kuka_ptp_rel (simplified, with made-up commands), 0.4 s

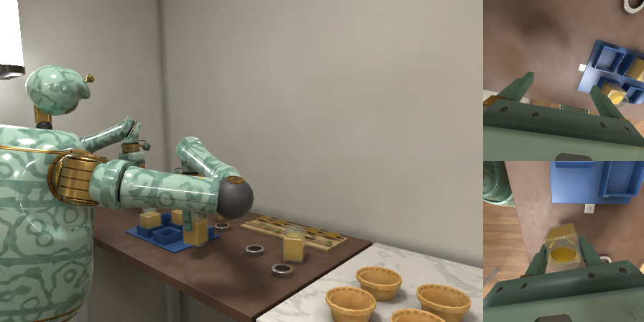R joints 85 51 -67 126 137 -132 19, 408 -208 101, 0 -1 -100, 98 21 0, 56. L joints 92 48 -65 108 144 -140 113, 482 236 153, 0 -1 -100, 0 -100 1, 110. Torso joints 269. Base. Camera -269 -1011 435, 73 67 -14, 67 -74 -2

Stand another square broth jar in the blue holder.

R: PTP_REL {A1 7.12, A2 -17.94, A3 -6.63, A4 -8.63, A5 -0.34, A6 1.74, A7 16.84}
R: GRIP(45.5)
L: PTP_REL {A1 0.28, A2 0.04, A3 -0.07, A4 0.01, A5 0.24, A6 -0.07, A7 0.09}
SET_torso({t1 -1.2})
